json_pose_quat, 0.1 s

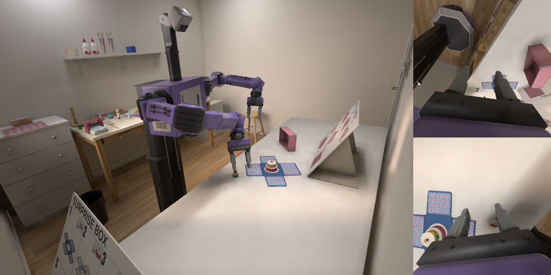R 422 -125 74, 23 -35 -91, -83 -55 0, 57. L 360 344 160, 0 -43 -90, 100 0 0, 56. Camera 672 -899 552, -44 82 -37, 90 44 -9
{"right": {"position": [0.422, -0.125, 0.074], "rotation": [0.102, 0.862, -0.461, 0.187], "gripper": 0.057}, "left": {"position": [0.360, 0.344, 0.160], "rotation": [0.153, 0.690, 0.691, -0.156], "gripper": 0.056}}

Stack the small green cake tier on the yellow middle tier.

{"right": {"position": [0.395, -0.108, 0.072], "rotation": [0.127, 0.801, -0.556, 0.182]}}
